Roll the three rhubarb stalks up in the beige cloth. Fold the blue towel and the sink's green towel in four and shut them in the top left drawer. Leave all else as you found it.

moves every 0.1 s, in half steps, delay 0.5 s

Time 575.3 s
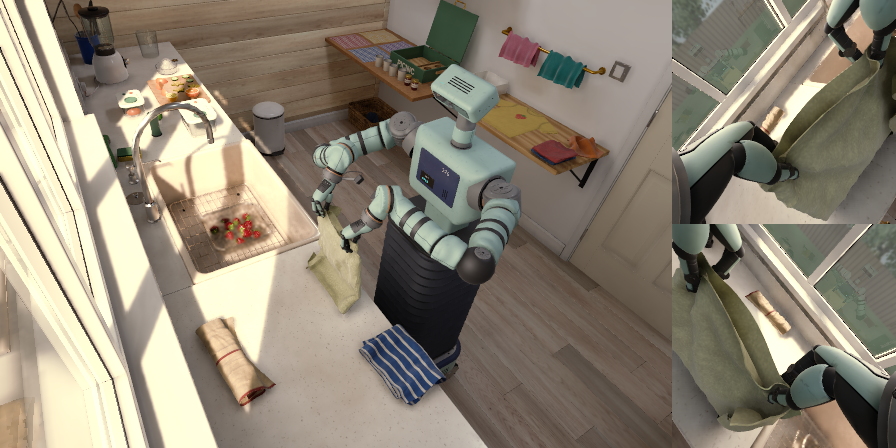C542 R500731518504600499423502436000t513532606i519541605m507541606e502726594 L521731481501600504594498533000t512467606i517458605m505460605e595693433

R469456482491500511500 L469456482494500510500t503475489
R467454481492500509500 L469456482496500511500
R471458483495500509500 L468458483497500510500
R476464486496500507500 L474464485498500508500
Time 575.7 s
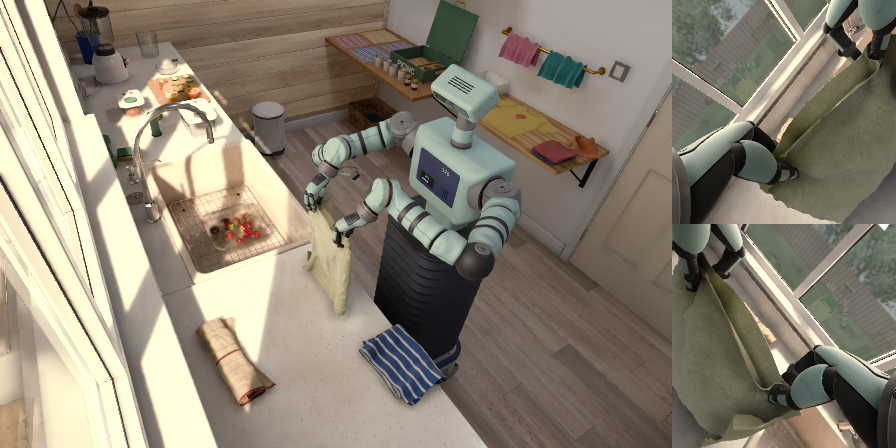C542 R493722514494600494423491436000t513532606i519541605m507541606e502725589 L514722476491600498594509533000t512467606i517458605m505460605e593690434

R485478494495500504500 L486478492
L498490499
L503496502499500502500
L503496502
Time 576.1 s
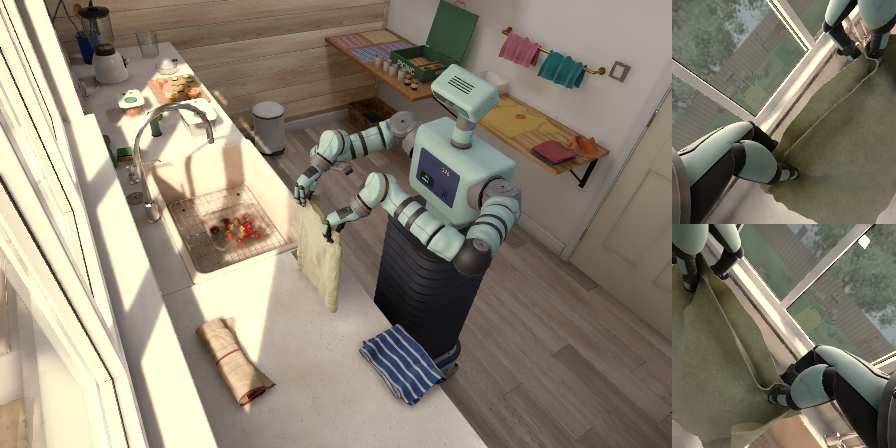C542 R485713509487598489424482437000t513532606i519541605m507541606e501721585 L506713472483598494593518533000t512467606i517458605m505460605e591688435

hold
hold
hold
L503498502
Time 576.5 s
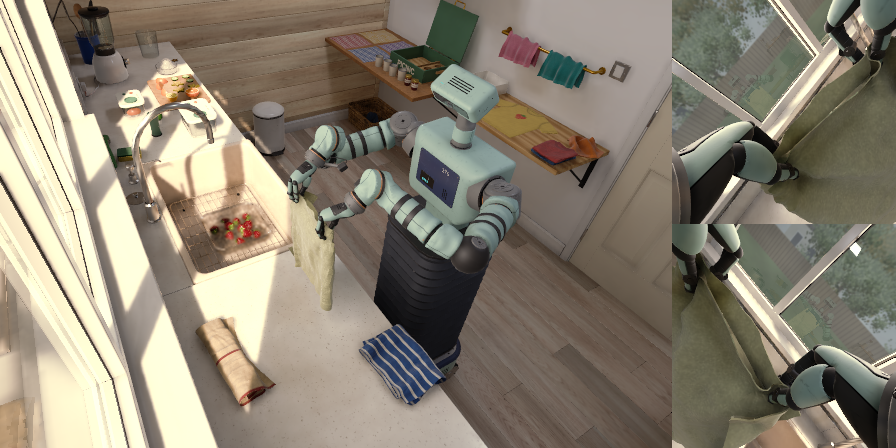C542 R482709508484598486425479437000t513532605i519541605m507541606e501720584 L503709470481598493592520533000t512467606i517458605m505460605e591688436

hold
hold
hold
hold
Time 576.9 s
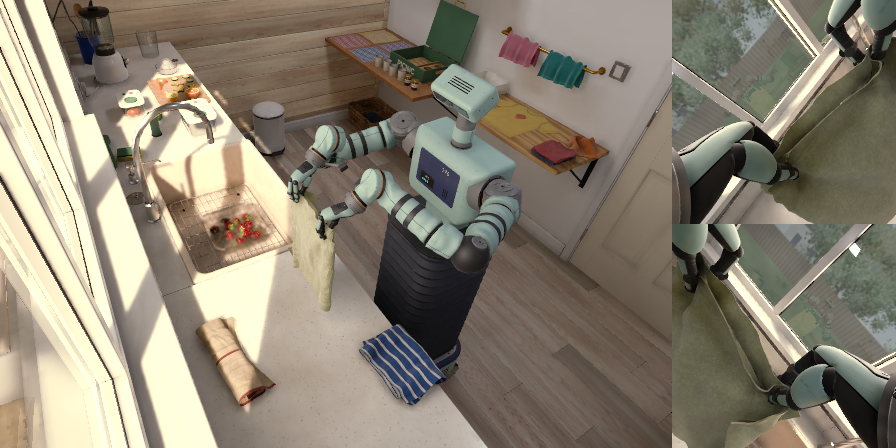C542 R482709508484598486425479438000t513532605i519540605m507541606e501720584 L503709470480598493592521533000t512467605i517458605m505460605e591688436

hold
hold
hold
hold
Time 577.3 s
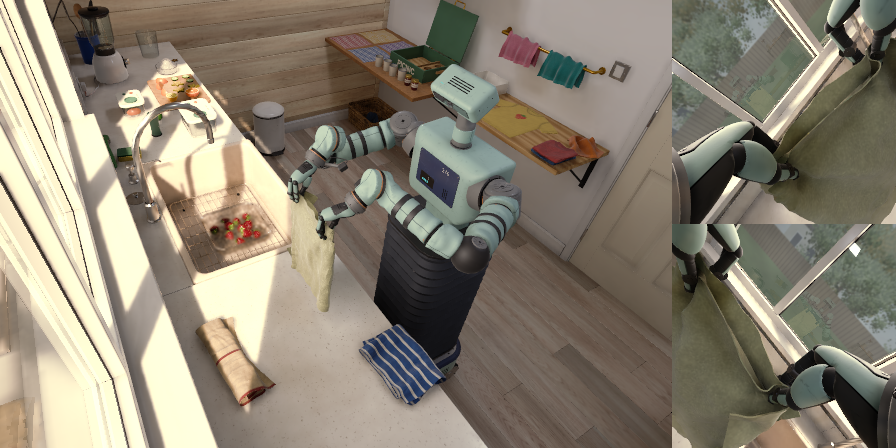C542 R482709508484598486425479438000t513532605i519541605m507541606e501720584 L503709470480598493592521533000t512467605i517458605m505460605e591688436

hold
hold
hold
hold
hold
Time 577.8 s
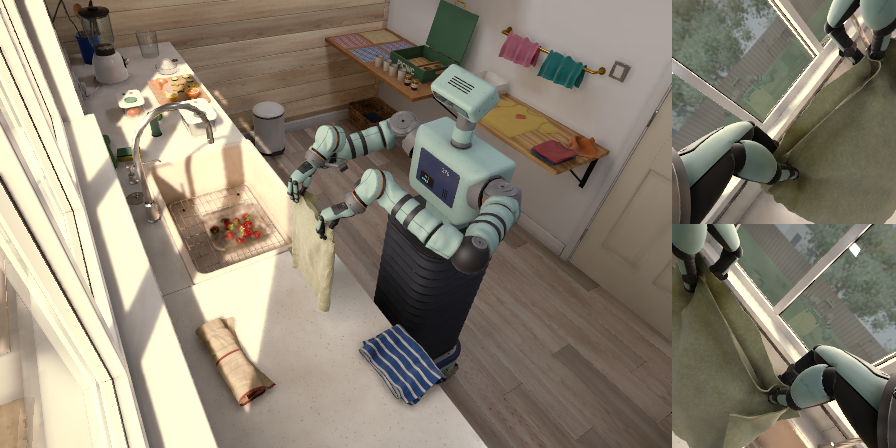C542 R482709508484598486425479438000t513532605i519541605m507541606e501720584 L503709470481598493592521533000t512467605i517458605m505460605e591688436

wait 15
R497500498 L496500500
R489504496 L488504497499500502500
R482508494499500502500 L482508494
R479508492 L479510492499500502500
R477510491499500502500 L477510491
R477510491 L477510491498500503500
R478510494498500503500 L479510492
R480510495 L479510492
